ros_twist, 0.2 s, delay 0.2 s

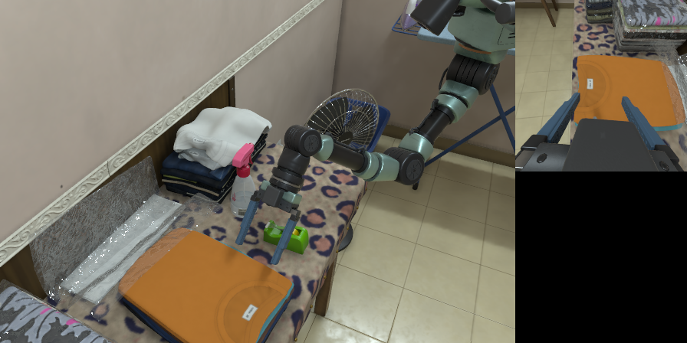R 687 199 184, 52 37 -77, 58 -82 0, 80. Camera 884 782 876, -25 -74 -62, -95 32 0

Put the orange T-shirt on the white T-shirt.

twist: {linear: {x: -0.003, y: 0.012, z: -0.005}, angular: {x: 0.01, y: 0.00, z: 0.04}}
gripper: {position: 0.080}
